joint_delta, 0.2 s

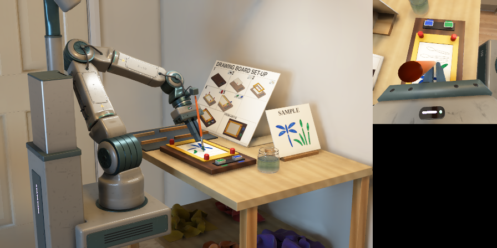R joints -103 44 -94 126 10 54 79, 399 72 69, 15 -57 -81, -97 -25 0, 6. Torso joints 358. Base. Camera -645 -1563 631, 50 83 -25, 85 -52 -1

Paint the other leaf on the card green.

R479499486517498499502494 B500500500
